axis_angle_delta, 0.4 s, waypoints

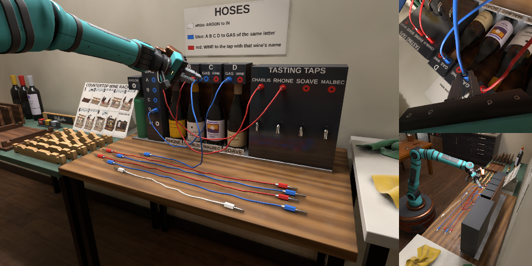R 946 6 319, 75 -53 -40, 5 64 -76, 15. Camera 99 -403 427, 86 41 -32, 42 -91 -3

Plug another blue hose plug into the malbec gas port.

position: 0.4 0.0 -0.1; rotation: 0.11 -0.43 0.90 0.7; gripper: 0.0
